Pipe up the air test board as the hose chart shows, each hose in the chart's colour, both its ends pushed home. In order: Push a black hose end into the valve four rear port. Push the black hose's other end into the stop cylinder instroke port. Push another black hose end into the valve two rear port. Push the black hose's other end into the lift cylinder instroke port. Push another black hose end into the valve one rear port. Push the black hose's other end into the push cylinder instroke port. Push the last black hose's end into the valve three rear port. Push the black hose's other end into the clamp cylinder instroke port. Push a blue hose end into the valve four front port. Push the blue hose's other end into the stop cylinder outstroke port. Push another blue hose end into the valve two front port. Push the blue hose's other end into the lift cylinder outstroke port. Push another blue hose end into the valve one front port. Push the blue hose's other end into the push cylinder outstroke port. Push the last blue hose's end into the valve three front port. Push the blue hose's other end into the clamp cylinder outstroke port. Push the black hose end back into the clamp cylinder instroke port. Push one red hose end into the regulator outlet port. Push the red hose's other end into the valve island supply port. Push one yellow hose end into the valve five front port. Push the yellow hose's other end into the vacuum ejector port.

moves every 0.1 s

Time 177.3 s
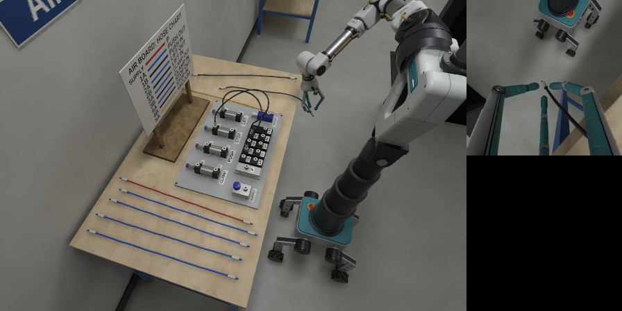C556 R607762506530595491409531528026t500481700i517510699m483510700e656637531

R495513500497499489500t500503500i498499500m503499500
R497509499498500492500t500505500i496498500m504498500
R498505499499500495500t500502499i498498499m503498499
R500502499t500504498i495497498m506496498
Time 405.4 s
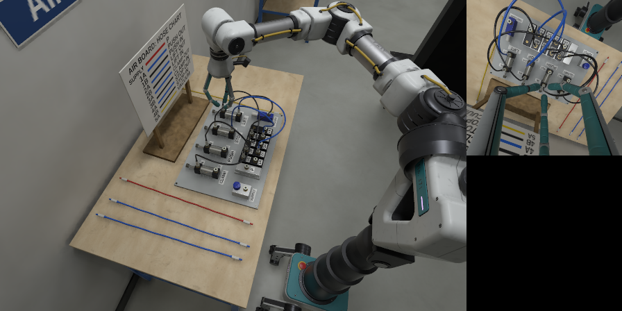C556 R494674427500600500460500408019t500484699i514508699m486508700e581610445

R481502416500532500500e460498480
R481503416499532500500e458500477
R481503415499531501500e456500473
R481503416499531501500e455498469
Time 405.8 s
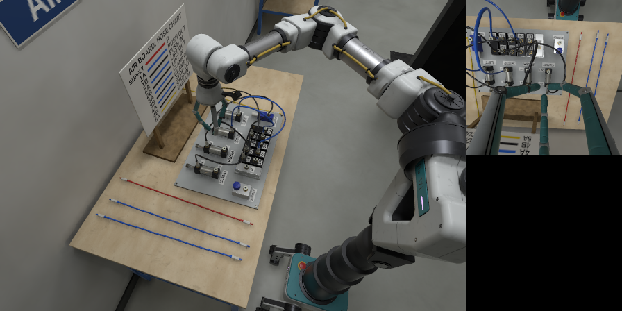C556 R486675395500600500426500432020t500484699i514508699m486508700e566609437

R481503416500531500500
R481502416499532500500
R481504417499531500500
R482506419499531500500e458502455
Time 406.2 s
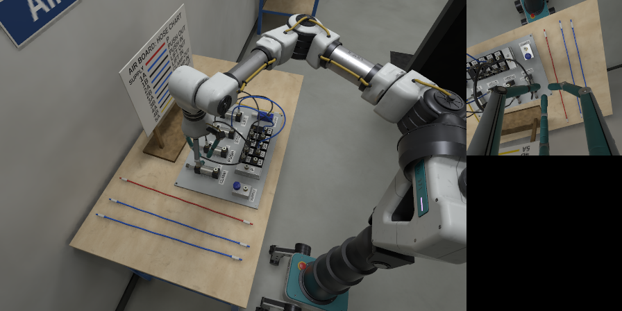C556 R479677367501600500407501463020t500484699i514508699m486508700e550609424

R484514427500529498500e461503453
R487524436500528496500
R491541452500526492500
R494554466499523489500
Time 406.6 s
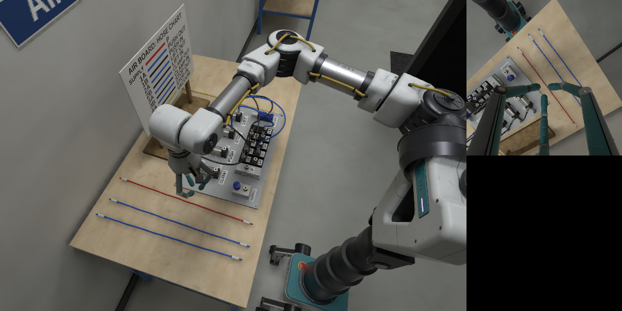C556 R474684344506600500400506496020t500484699i514508699m486508700e537611407

R497566478498521486500
R499569483498520485500e486539469
R500565487498518486500
R501555489498515488500
